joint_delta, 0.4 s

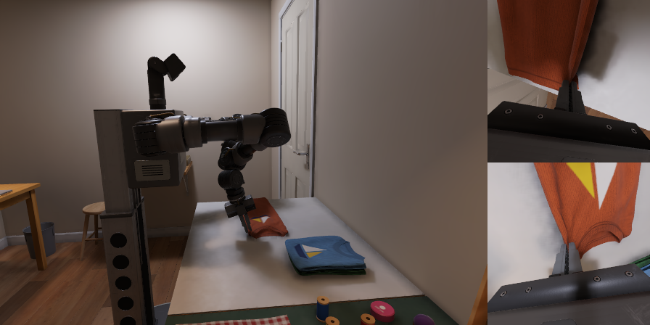R joints 96 6 -127 136 -71 -34 -49, 378 -149 26, 29 -2 -96, 95 -5 29, 3. L joints 93 28 -125 139 -69 -40 -76, 388 225 26, 30 -2 -95, -95 5 -30, 3. Torso joints 715. Base. Camera 240 -1125 468, 13 98 -18, 99 -13 -2

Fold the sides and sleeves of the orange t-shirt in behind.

R500504502507502500501513 L502500501504500509502513 B500500500
